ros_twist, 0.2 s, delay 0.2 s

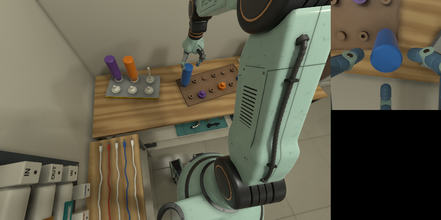R 503 -53 996, 0 0 -100, 43 90 0, 68, tips 0 -42 146, 36 21 146, -36 21 146. Base. Head -14 64. Camera 32 195 1507, 42 -11 -90, -25 -97 0

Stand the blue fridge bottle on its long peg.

twist: {linear: {x: -0.003, y: 0.000, z: -0.077}, angular: {x: 0.00, y: 0.00, z: 0.00}}
gripper: {position: 0.069}
thumb: {thumb_x: 0.000, thumb_y: 0.000, thumb_z: 0.000}
index: {index_x: 0.000, index_y: 0.000, index_z: 0.000}
middle: {middle_x: 0.000, middle_y: 0.000, middle_z: 0.000}
cmd_vel: {linear: {x: 0.000, y: 0.000}, angular: {z: 0.00}}
head: {pan: 0.00, tilt: 0.00}
